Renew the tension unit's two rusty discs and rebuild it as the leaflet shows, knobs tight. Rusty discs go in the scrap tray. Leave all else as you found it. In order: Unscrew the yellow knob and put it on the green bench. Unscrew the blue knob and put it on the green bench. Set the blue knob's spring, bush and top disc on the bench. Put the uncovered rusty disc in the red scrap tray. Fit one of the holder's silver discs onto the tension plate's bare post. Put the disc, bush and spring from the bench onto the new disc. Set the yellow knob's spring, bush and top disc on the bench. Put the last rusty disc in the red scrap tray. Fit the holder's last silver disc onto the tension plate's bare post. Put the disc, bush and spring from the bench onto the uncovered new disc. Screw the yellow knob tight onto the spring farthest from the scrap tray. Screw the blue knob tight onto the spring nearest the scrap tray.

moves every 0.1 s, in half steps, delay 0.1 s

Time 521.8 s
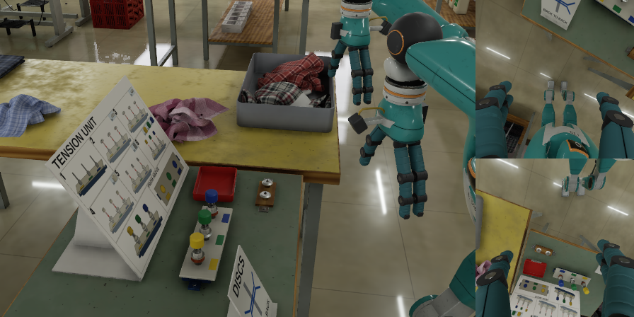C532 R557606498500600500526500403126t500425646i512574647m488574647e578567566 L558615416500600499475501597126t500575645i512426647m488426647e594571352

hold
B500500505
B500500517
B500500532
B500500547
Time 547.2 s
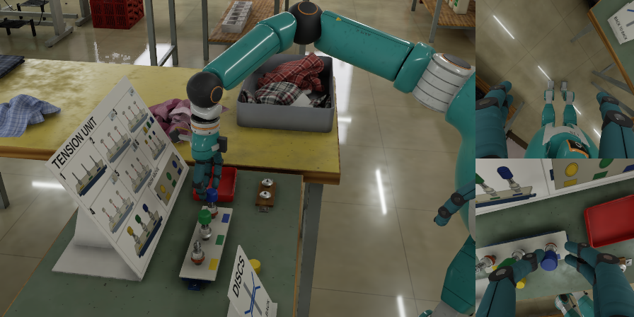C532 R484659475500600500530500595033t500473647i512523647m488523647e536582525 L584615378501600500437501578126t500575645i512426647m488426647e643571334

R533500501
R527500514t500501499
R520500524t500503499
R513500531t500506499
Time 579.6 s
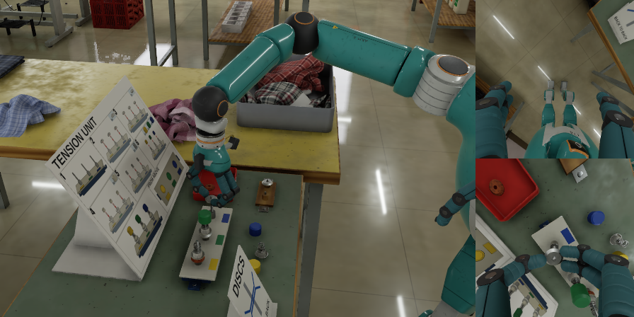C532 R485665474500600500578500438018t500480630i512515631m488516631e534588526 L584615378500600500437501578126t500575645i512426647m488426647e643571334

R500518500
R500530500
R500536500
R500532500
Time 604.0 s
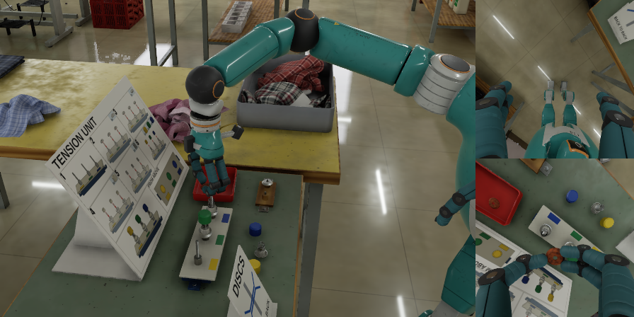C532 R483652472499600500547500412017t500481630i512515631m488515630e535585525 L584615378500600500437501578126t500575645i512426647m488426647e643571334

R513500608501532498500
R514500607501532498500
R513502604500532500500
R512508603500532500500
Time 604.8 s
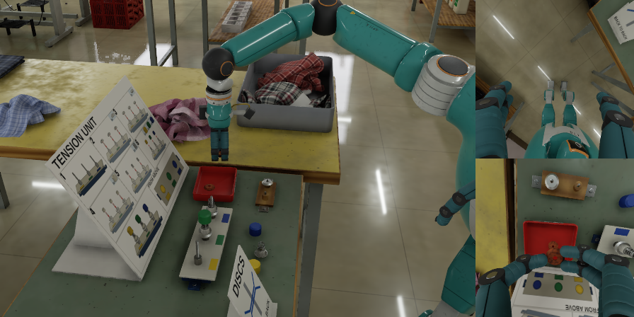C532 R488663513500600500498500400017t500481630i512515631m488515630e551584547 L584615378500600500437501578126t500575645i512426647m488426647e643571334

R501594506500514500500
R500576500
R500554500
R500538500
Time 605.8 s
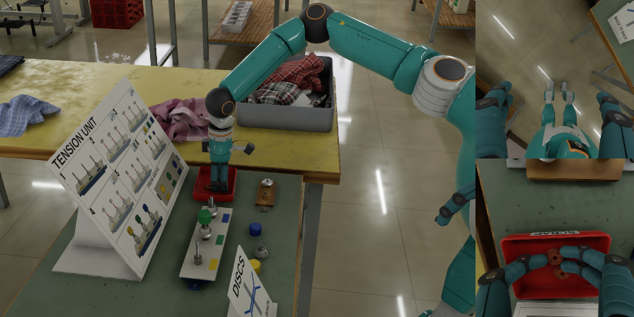C532 R488683514500600500492500400017t500481630i512515631m488515631e546587543 L584615378500600500437501578126t500575645i512426647m488426647e643571334

R500500500500504500500t500498499i500504500m500504500
Rt500493501i500509500m500509500
R500498500500502500500t500492500i500511500m500511500
R500498500500504500500i500510500m500510500
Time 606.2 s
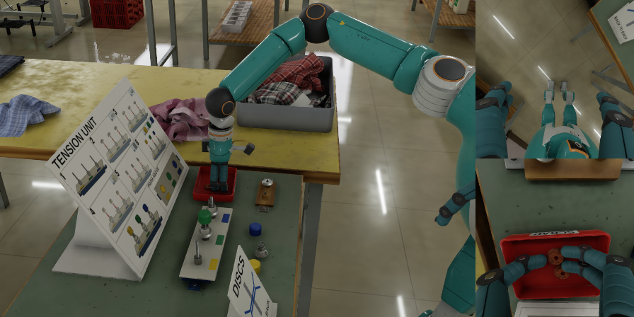C532 R488683514500600500490500400026t500477630i512520631m488520631e546587543 L584615378500600500437501578126t500575645i512426647m488426647e643571334

R500498500500504500500t500497500i500507500m500507500
R500490500i500505500m500505500
R500476500
R502454501500498500500i500499500m500499500
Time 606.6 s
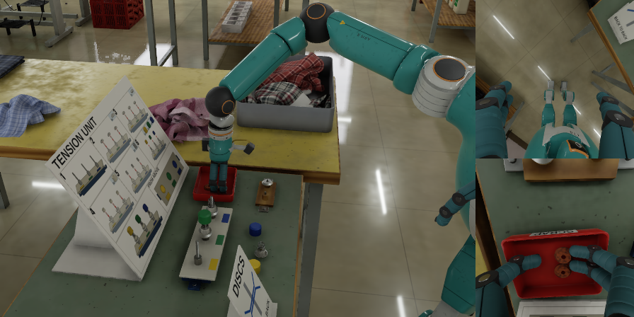C532 R488681514500600500488500401039t500473630i512529631m488529631e547586544 L584615378501600500437501578126t500575645i512426647m488426647e643571334

R510438500500494500500
R538450497500476500500i500497500m500497500
R567470495500452500500e548494543
R584486495501430498500
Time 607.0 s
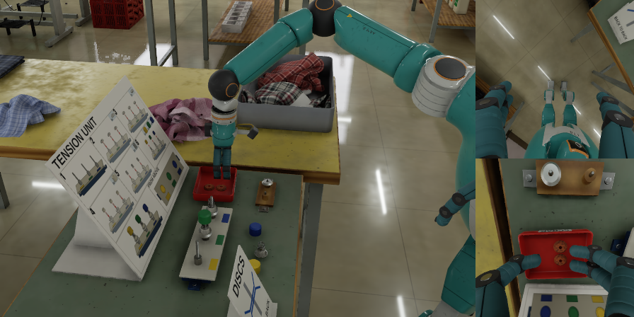C532 R494671514499600500502500400038t500473630i512527631m488527631e555584550 L584615378501600500437501578126t500575645i512426647m488426647e643571334

R591496492499416497500
R586502496501414498500
R574502495500418500500
R548508497499438497500
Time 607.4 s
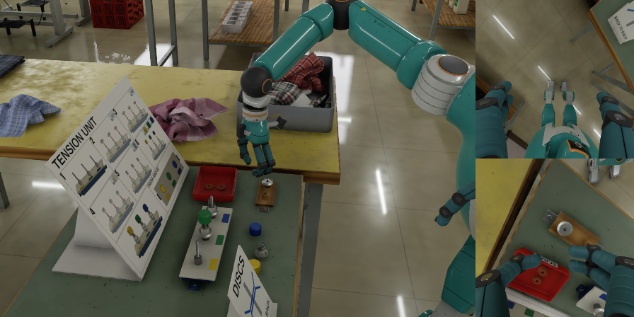C532 R513670512499600500560501420037t500473630i512526631m488527631e566582558 L584615378501600500437501578126t500575645i512426647m488426647e643571334

R524514500499462497500
R508510498500482500500
R503502499500494500500
R500500500
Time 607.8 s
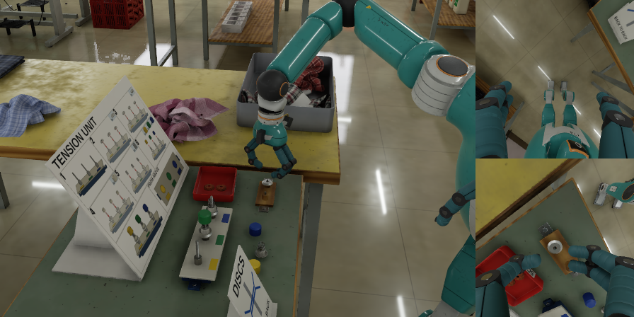C532 R518672512499600500578501438037t500473630i512526631m488527631e567582558 L584615378501600500437501578126t500575645i512426647m488426647e643571334

hold
hold
R499508502
R500516500
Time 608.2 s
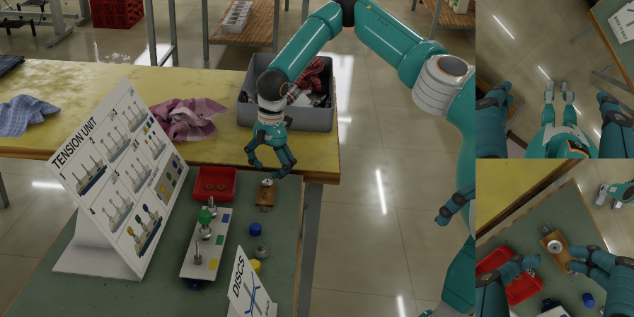C532 R518672512500600500578500438037t500473630i512526631m488527631e567582558 L584615378500600500437501578126t500575645i512426647m488426647e643571334

R500528500
R500536500e488510496
R500530500e489508495
R500518500
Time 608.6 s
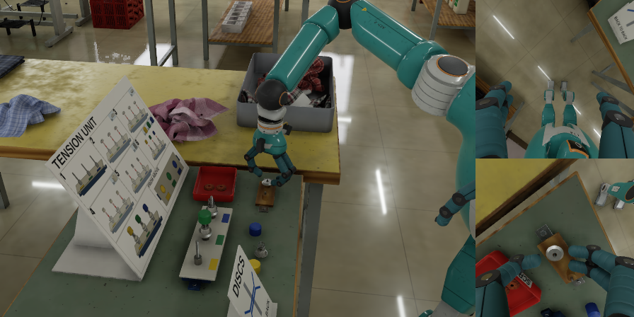C532 R518679512500600500578500438037t500473630i512526631m488527631e564583557 L584615378501600500437501578126t500575645i512426647m488426647e643571334

R502510501
hold
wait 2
Rt500507500i500492500m500492500
Rt500511500i500489500m500488500
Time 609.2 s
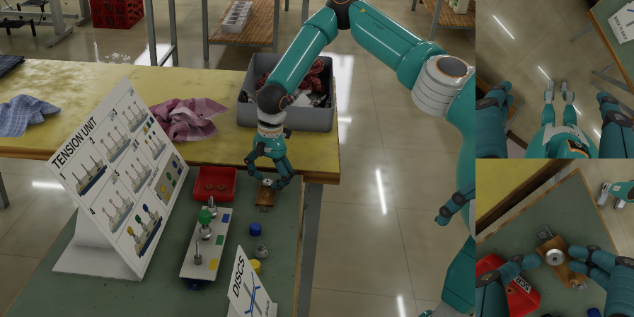C532 R518680512500600500578500438037t500473630i512526631m488526631e563583557 L584615378500600500437501578126t500575645i512426647m488426647e643571334

Ri500490500m500490500
Rt500499499i500499499m500500499
Rt500500498i500500499m500500499
Rt500503497i500498498m500497498
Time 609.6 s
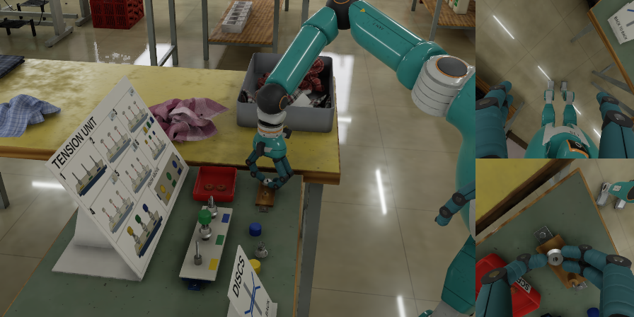C532 R518680512500600500578500437021t500480630i512518630m488518630e564583557 L584615378500600500437501578126t500575645i512426647m488426647e643571334

Ri500496499
Rt500502501i500498501m500498501
Rt500500501i500500501m500500501
Rt500502500i500499499m500499499
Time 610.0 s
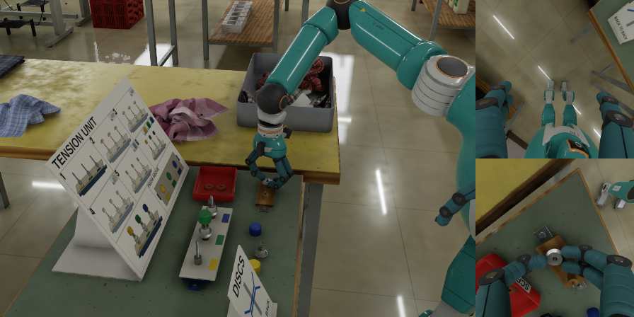C532 R518680512500600500578500437018t500482628i512517630m488517630e564583557 L584615378500600500437501578126t500575645i512426647m488426647e643571334

hold
R500494500t500503500i500497499m500497499
R500480500
R498458499
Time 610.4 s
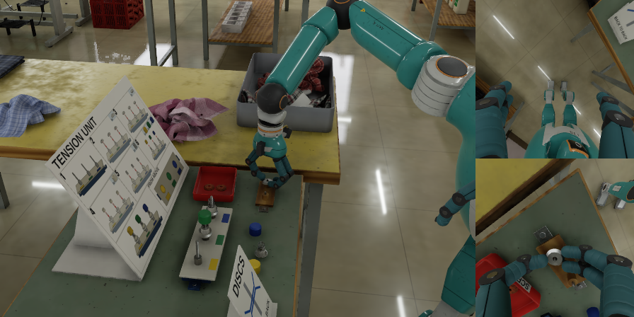C532 R518679512500600500578500438015t500484628i512516630m488516630e565583557 L584615378501600500437501578126t500575645i512426647m488426647e643571334

R498432499t500502500i500498500m500498500
R495416489t500502499i500498500m500498500
R487414474t500499501i500501501m500501501e501504503
R475430451e472510488
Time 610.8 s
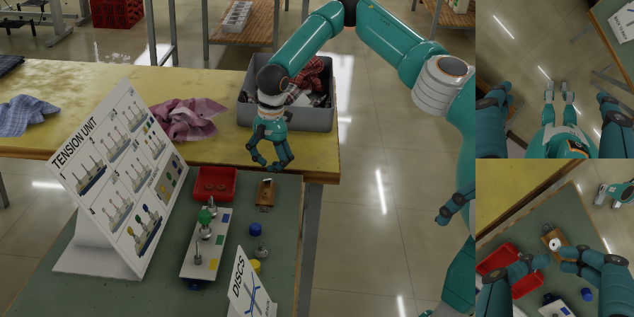C532 R517663510499600500578500438010t500486628i512513629m488513630e568582559 L584615378500600500437501578126t500575645i512426647m488426647e643571334

R473462447e458502476
hold
R496500495
hold
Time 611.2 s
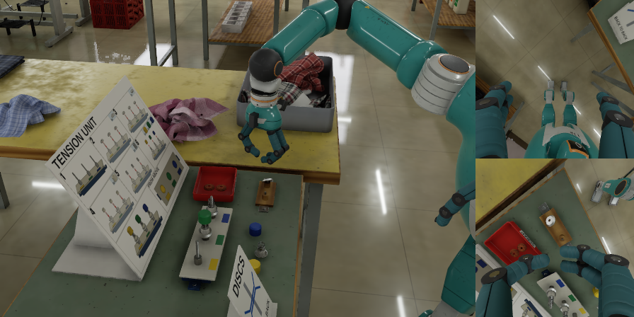C532 R513656503500600500578500438014t500484629i512515630m488515630e563583556 L584615378501600500437501578126t500575645i512426647m488426647e643571334

R502500501500502500500t500497500i500503500m500502500
R501504503499516494500t500489500i500511500m500511500
R500510507497534486500m500510500
R498516513496554481500
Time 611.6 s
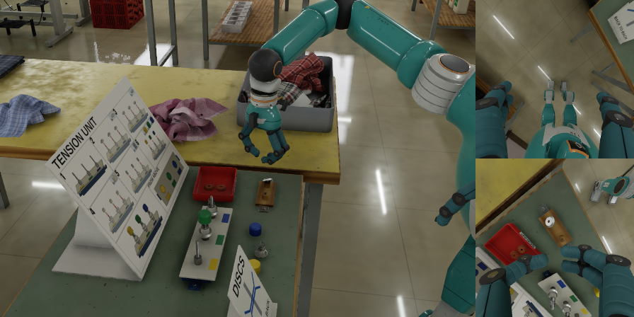C532 R514657503503600499572498431025t500478629i512520630m488520630e562582555 L584615378500600500437501578126t500575645i512426647m488426647e643571334

R500520517495568475500
R500520517495574472500
R500520517495574472500
R501520520495574472500
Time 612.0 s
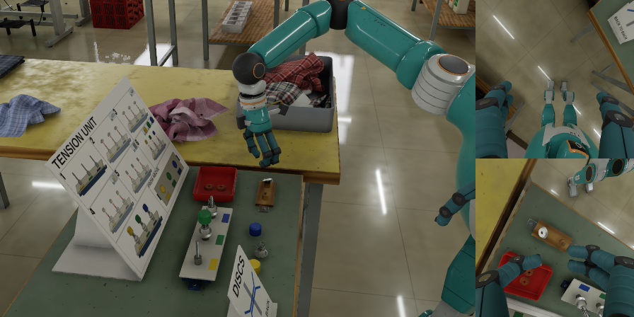C532 R514661506520597490527485405035t500473629i512526630m488525630e560582554 L584615378500600500437501578126t500575645i512426647m488426647e643571334

R501522520497574473500e501506503
R502522518495574475500
R502522518494574474500
R502522521495574472500
